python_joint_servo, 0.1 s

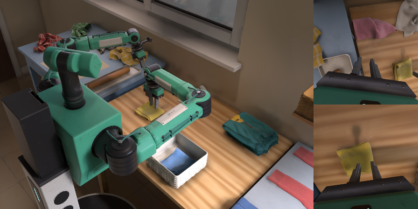R joints 93 4 -97 86 -87 85 -98, 546 100 77, 0 -3 -100, 0 -100 3, 30. L joints 92 53 -88 82 95 -80 8, 698 358 140, 17 -18 -97, -37 -92 11, 26. Torso joints 510. Base. Camera -336 -861 1114, 54 57 -62, 73 -69 0
right.servo_j([1.622, 0.065, -1.691, 1.498, -1.516, 1.485, -1.716])
right.gripper.move(0.030)
left.servo_j([1.604, 0.925, -1.532, 1.433, 1.657, -1.400, 0.133])
left.gripper.move(0.026)
torso.move(0.510)
base.move(0.000, 0.000, 0.000)

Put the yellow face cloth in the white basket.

right.servo_j([1.617, 0.115, -1.685, 1.545, -1.520, 1.465, -1.724])
left.servo_j([1.604, 0.926, -1.531, 1.433, 1.658, -1.399, 0.131])
